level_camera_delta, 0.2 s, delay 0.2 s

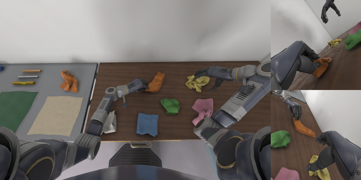R 368 485 350, -11 99 10, -72 -15 68, 85, tips 15 -3 124, 21 97 125, 4 97 125, -13 97 122, -28 96 106. L 76 624 415, 71 64 30, -59 77 -25, 0, tips 15 -37 124, 22 -53 126, 3 -50 127, -13 -47 121, -28 -49 109. Base. Head 0 57. Camera 1469, 0 84 54, 100 0 0

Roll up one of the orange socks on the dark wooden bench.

R500500500t500500500i500500500m500500500r500501500l500502500 L482506496501500497500t506461478i497527486m502514491r500500500l500500500
